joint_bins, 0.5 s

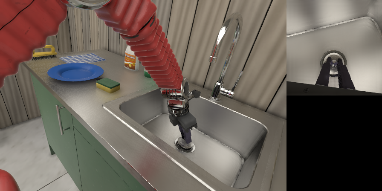R joints 5 41 95 -23 23 41, 722 -99 781, 37 -18 -91, -43 -90 1, 19. Camera 192 -282 1243, 67 57 -47, 69 -72 10

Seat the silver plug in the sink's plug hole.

128 131 128 126 126 130 80
